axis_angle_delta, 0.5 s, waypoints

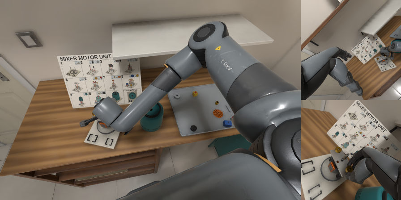R 486 43 1026, 0 0 -100, 100 0 0, 17, tips 16 29 123, 25 64 124, 6 61 122, -13 40 63. L 389 327 1487, 0 1 -100, -94 34 0, 96, tips 17 13 122, 29 -106 123, 6 -107 125, -18 -107 121. Base. Head -20 54. Camera 118 -26 1589, 56 -20 -80, -34 -94 0

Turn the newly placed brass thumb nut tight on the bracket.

right position: 0.3 0.1 -0.1; rotation: 0.00 0.00 -1.00 64.8; gripper: 0.2; thumb: 0.1 0.4 -0.1; index: 0.0 -0.3 0.0; middle: 0.0 -0.1 0.0; ring: 0.0 0.0 -0.2
left position: 0.2 0.2 0.0; rotation: -0.94 -0.31 -0.16 0.1
base: 0.0 0.0 0.0
